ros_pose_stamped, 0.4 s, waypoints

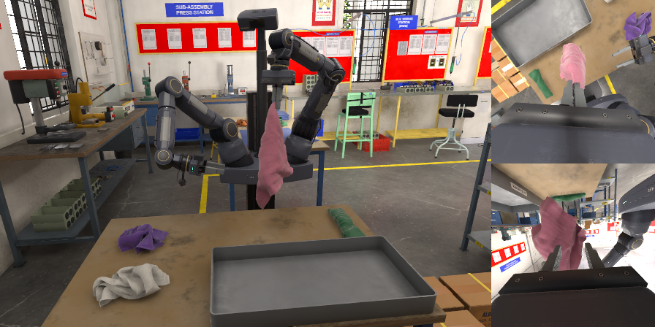R 407 -221 253, 5 97 -22, -100 5 0, 46. L 463 -15 501, 17 -10 -98, -56 -83 -1, 2. Base. Camera 1583 -213 665, -95 7 -32, 8 100 -3
right_pose: {position: {x: 0.4067, y: -0.2207, z: 0.2527}, orientation: {x: -0.537, y: 0.566, z: 0.430, w: 0.454}}
right_gripper: {position: 0.0458}
left_pose: {position: {x: 0.4628, y: -0.0150, z: 0.5011}, orientation: {x: 0.952, y: -0.290, z: 0.097, w: 0.025}}
left_gripper: {position: 0.0019}
base: {forward: 0.0000, left: 0.0000, turn_left: 0.000}

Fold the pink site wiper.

right_pose: {position: {x: 0.3959, y: -0.2075, z: 0.2431}, orientation: {x: -0.519, y: 0.558, z: 0.442, w: 0.473}}
left_pose: {position: {x: 0.4701, y: -0.0188, z: 0.4999}, orientation: {x: 0.979, y: -0.175, z: 0.096, w: 0.028}}
left_gripper: {position: 0.0000}
base: {forward: 0.0001, left: -0.0001, turn_left: -0.001}
